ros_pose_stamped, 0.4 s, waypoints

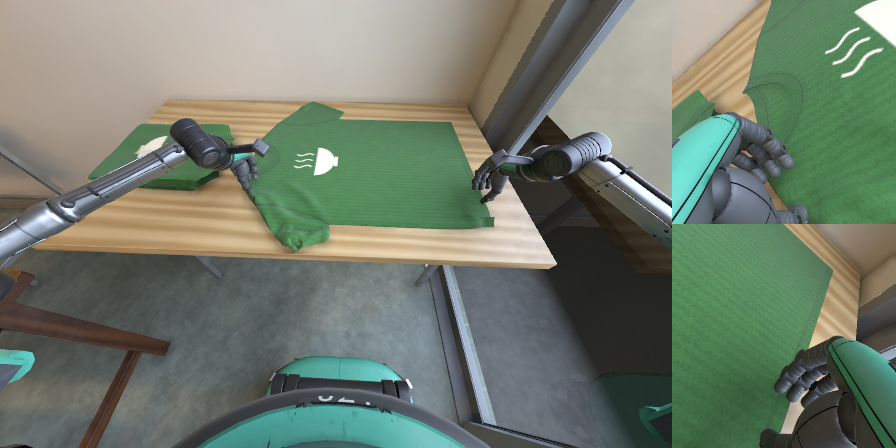R 569 -351 833, -1 0 -100, 100 0 -1, 34, tips 15 22 125, 21 72 125, 4 71 125, -12 72 122, -27 74 110. L 577 260 835, 0 1 -100, -100 -9 0, 34, tips 15 -23 124, 21 -72 125, 4 -72 125, -12 -72 122, -27 -74 110. Base. Head 3 46. Camera 144 4 1262, 58 4 -81, 5 -100 -1
right_pose: {position: {x: 0.5692, y: -0.3507, z: 0.8328}, orientation: {x: -0.707, y: -0.708, z: 0.003, w: 0.003}}
right_gripper: {position: 0.0340}
right_thumb: {thumb_x: 0.0150, thumb_y: 0.0225, thumb_z: 0.1246}
right_index: {index_x: 0.0211, index_y: 0.0717, index_z: 0.1252}
right_middle: {middle_x: 0.0042, middle_y: 0.0714, middle_z: 0.1253}
right_ring: {ring_x: -0.0125, ring_y: 0.0721, ring_z: 0.1217}
right_little: {little_x: -0.0275, little_y: 0.0742, little_z: 0.1096}
left_pose: {position: {x: 0.5766, y: 0.2602, z: 0.8352}, orientation: {x: -0.739, y: 0.674, z: 0.002, w: 0.003}}
left_gripper: {position: 0.0342}
left_thumb: {thumb_x: 0.0148, thumb_y: -0.0226, thumb_z: 0.1244}
left_index: {index_x: 0.0211, index_y: -0.0718, index_z: 0.1251}
left_middle: {middle_x: 0.0040, middle_y: -0.0717, middle_z: 0.1249}
left_ring: {ring_x: -0.0125, ring_y: -0.0717, ring_z: 0.1217}
left_little: {little_x: -0.0273, little_y: -0.0735, little_z: 0.1096}
base: {forward: 0.0000, left: 0.0000, turn_left: 0.000}
head: {pan: 0.051, tilt: 0.798}

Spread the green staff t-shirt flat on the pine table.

right_pose: {position: {x: 0.5702, y: -0.3505, z: 0.8155}, orientation: {x: -0.707, y: -0.707, z: 0.003, w: 0.003}}
right_gripper: {position: 0.0339}
right_thumb: {thumb_x: 0.0145, thumb_y: 0.0224, thumb_z: 0.1244}
right_index: {index_x: 0.0211, index_y: 0.0714, index_z: 0.1256}
right_middle: {middle_x: 0.0042, middle_y: 0.0715, middle_z: 0.1258}
right_ring: {ring_x: -0.0125, ring_y: 0.0724, ring_z: 0.1217}
right_little: {little_x: -0.0274, little_y: 0.0740, little_z: 0.1096}
left_pose: {position: {x: 0.5772, y: 0.2580, z: 0.8173}, orientation: {x: -0.765, y: 0.644, z: 0.002, w: 0.003}}
left_gripper: {position: 0.0343}
left_thumb: {thumb_x: 0.0149, thumb_y: -0.0224, thumb_z: 0.1244}
left_index: {index_x: 0.0210, index_y: -0.0719, index_z: 0.1251}
left_middle: {middle_x: 0.0039, middle_y: -0.0717, middle_z: 0.1249}
left_ring: {ring_x: -0.0125, ring_y: -0.0718, ring_z: 0.1217}
left_little: {little_x: -0.0273, little_y: -0.0737, little_z: 0.1096}
base: {forward: -0.0001, left: 0.0000, turn_left: 0.000}
